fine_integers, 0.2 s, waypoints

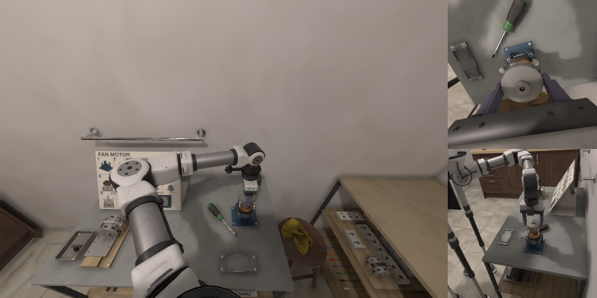R 630 -213 167, 0 0 -100, 97 -25 0, 74. Base. Camera 255 -20 707, 79 -19 -58, -23 -97 0
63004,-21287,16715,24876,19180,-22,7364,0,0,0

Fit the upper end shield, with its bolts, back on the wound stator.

63006,-21288,15214,24876,19183,-28,6370,0,-2,-1
